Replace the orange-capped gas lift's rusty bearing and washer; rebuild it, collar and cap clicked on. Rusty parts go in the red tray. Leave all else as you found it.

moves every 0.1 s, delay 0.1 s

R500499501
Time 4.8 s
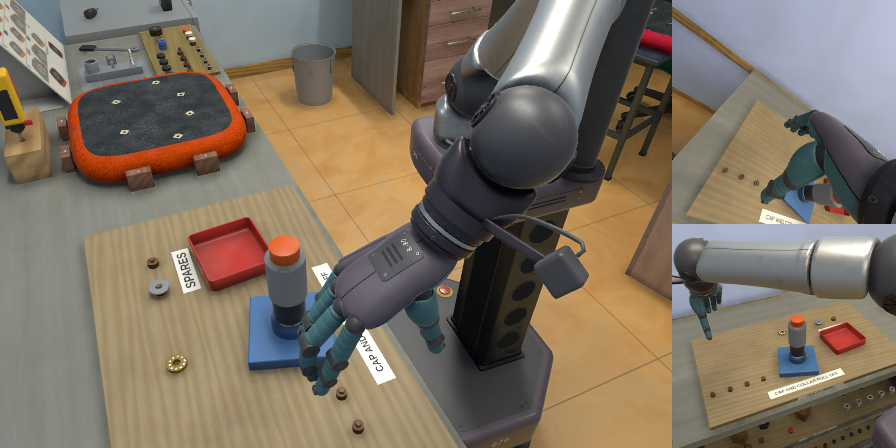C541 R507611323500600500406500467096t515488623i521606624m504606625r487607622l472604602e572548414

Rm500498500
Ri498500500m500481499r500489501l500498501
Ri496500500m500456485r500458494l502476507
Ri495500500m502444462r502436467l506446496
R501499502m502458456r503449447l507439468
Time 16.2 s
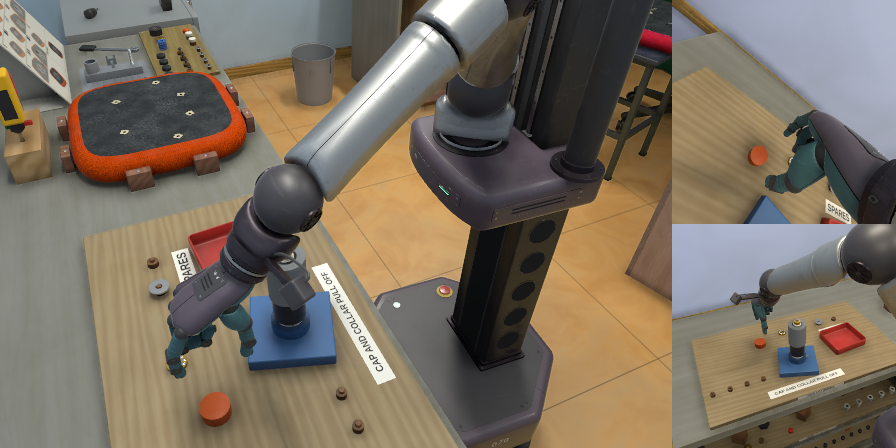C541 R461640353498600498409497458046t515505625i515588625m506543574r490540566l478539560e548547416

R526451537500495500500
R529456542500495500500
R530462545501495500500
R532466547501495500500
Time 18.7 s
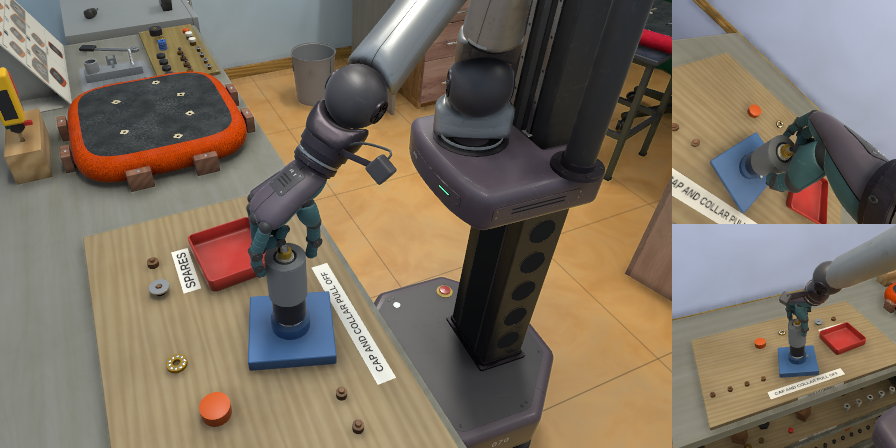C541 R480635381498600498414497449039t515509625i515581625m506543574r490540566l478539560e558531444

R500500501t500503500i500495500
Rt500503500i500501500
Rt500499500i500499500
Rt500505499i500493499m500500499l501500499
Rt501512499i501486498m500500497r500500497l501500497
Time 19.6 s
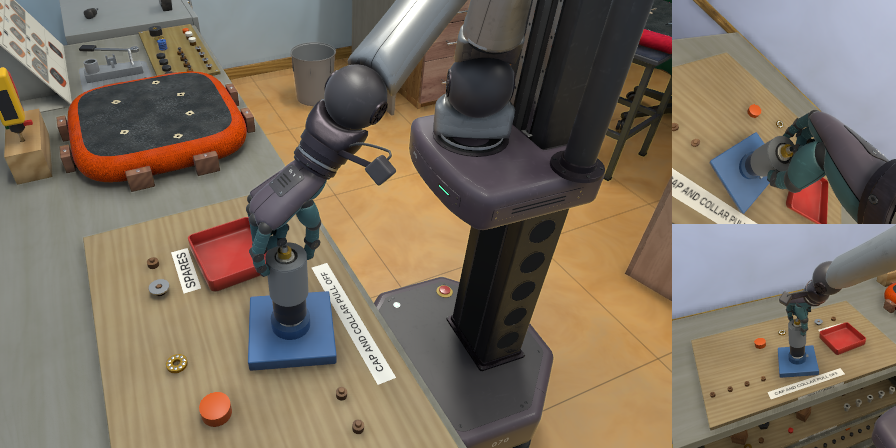C541 R480635381498600499414498450033t515512624i516577625m506544570r490540562l479539556e558531444

R500476501m500500497r500500497
R500463502m500500497r500500497l500500498
R501452501
R501445501m500500497r500501497l500500498
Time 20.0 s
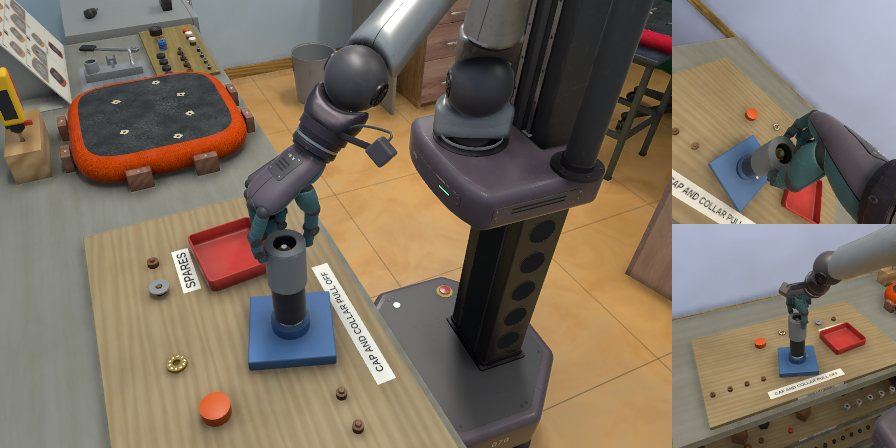C541 R480625381498600498414497449033t515512625i515577625m506544567r490540559l479540553e560529450

R500447498
R499454493
R498470482500499500500m500501498r499501499l500501499
R498490467500498500500e501506470
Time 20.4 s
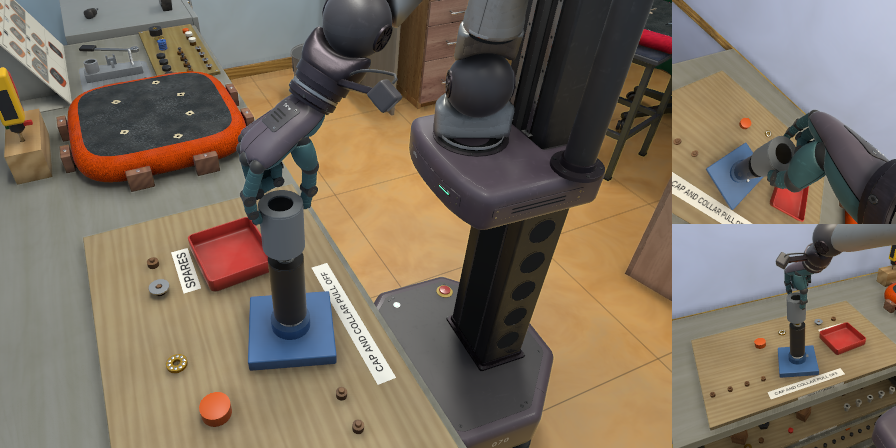C541 R480609378498600498414497449033t515512625i515577625m506544564r490541557l479540552e560528457

R497508453e499511451
R496519442500497500500r500502499l500501499
R495524438500497500500
R494528438500496500500
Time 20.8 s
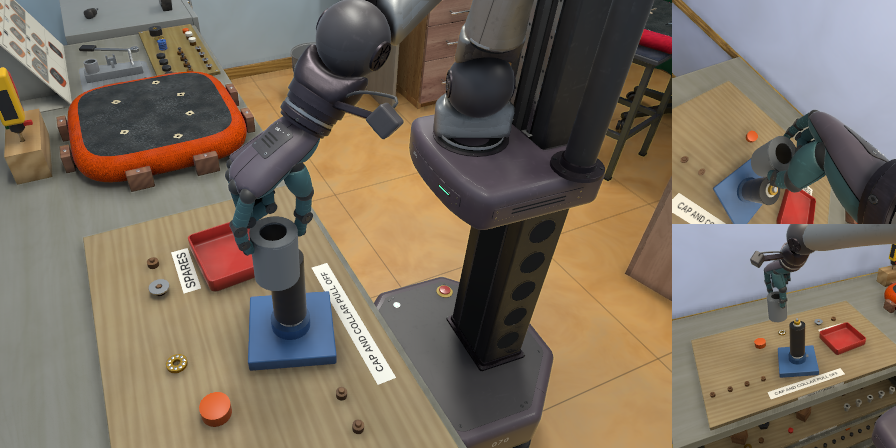C541 R478613360498600499415498447033t515512625i515577625m506545563r490543556l478541551e559533439

R495532441499496500500
R496537445499496500500
R497543453499497501500
R497548460499497501500t500518498
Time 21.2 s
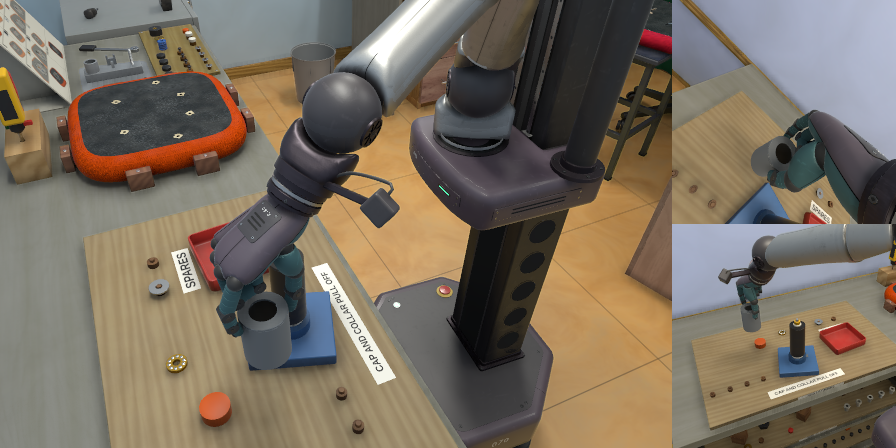C541 R477625341498600499418498443033t515512625i515577625m506545563r490543556l478542551e554542422

R498553469499497500500
R498555477499497500500
R499555486
R500553493
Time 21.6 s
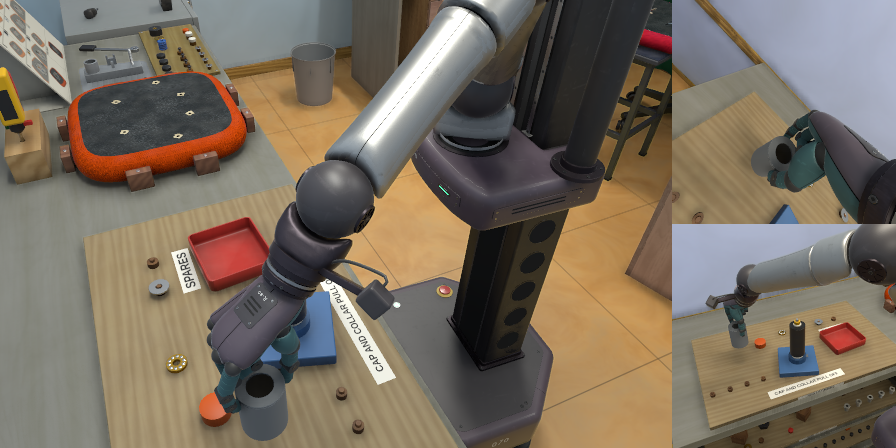C541 R476644332498600499420498440033t515512625i515577625m506545563r490543556l478542550e550552410

R501545498
R500534500
R500521501t500509499i501491499
R500511501t501500500i500499500
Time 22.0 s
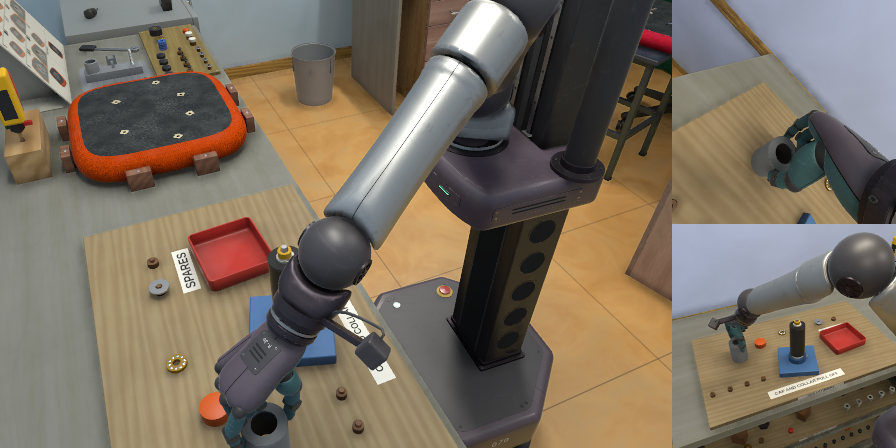C541 R476657331498600499420498440034t515512625i515577625m506545563r490543556l478542550e548557405

Rt500498500i500502500
R501501501t500496500i500504500
Rt500492500i500511500m500499503r500499502l500499501
Ri500510500m500500506r500497503l501498505
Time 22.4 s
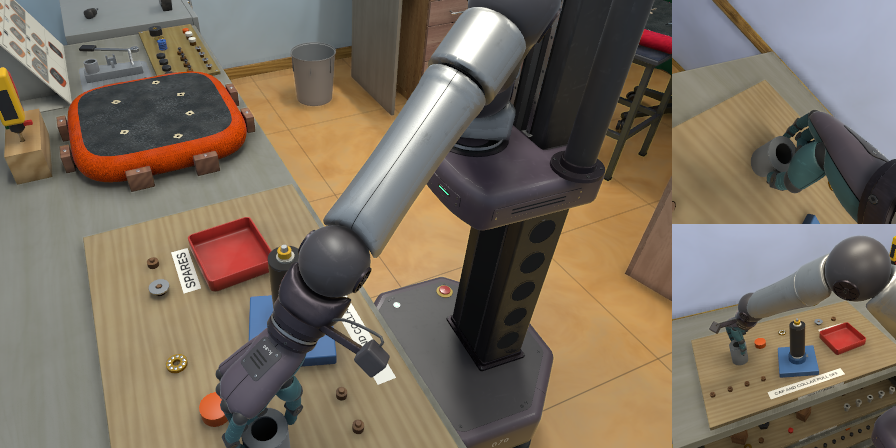C541 R476658331498600498420498440041t515507625i515582625m506544563r490543556l478541551e548558404

Rt500497500i500506500m500500506r500498506l500499504
Rt500501500m500500506r500499504l501498504
Rm500499505l501499504
Rm500499504r500501504l501499504
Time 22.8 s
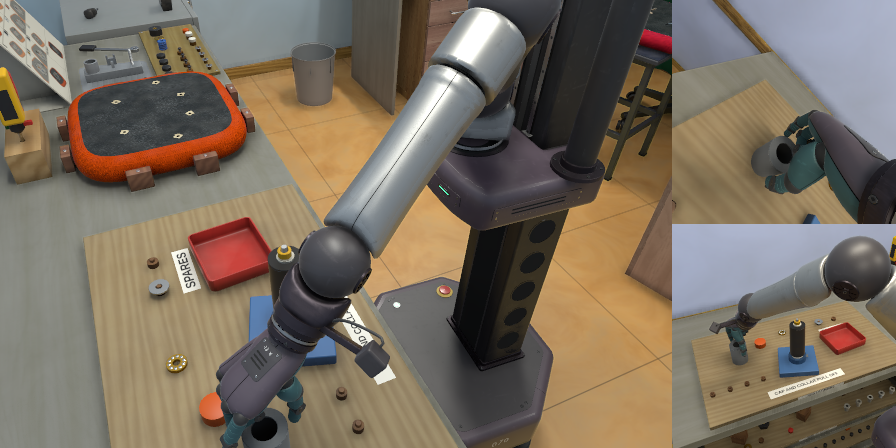C541 R476658331498600498420498440046t515505625i515588625m506544571r490540561l479539556e548558404

R501497501m500500503l500501503
R501491501r500500502l500500502
R501481502r500500502l500500501
R500467506r500499501
